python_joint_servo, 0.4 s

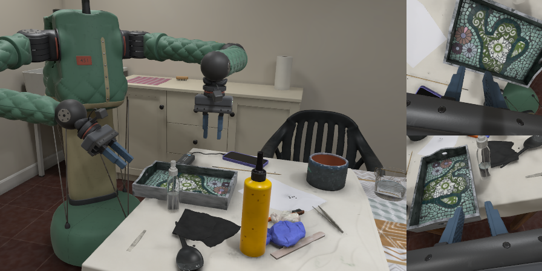R joints 79 44 -90 99 -110 32 14, 913 -83 111, 53 59 -61, 74 -67 -1, 36. L joints 88 32 -86 75 87 -89 6, 962 179 173, 5 -4 -100, -60 -80 0, 31. Torso joints 588. Camera 1851 -341 514, -83 46 -32, 47 88 3
right.servo_j([1.387, 0.769, -1.564, 1.725, -1.913, 0.559, 0.237])
right.gripper.move(0.036)
left.servo_j([1.543, 0.563, -1.496, 1.313, 1.520, -1.548, 0.099])
left.gripper.move(0.031)
torso.move(0.588)

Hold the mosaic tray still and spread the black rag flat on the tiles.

right.servo_j([1.362, 0.752, -1.561, 1.704, -1.955, 0.506, 0.248])
left.servo_j([1.550, 0.553, -1.507, 1.304, 1.521, -1.537, 0.088])
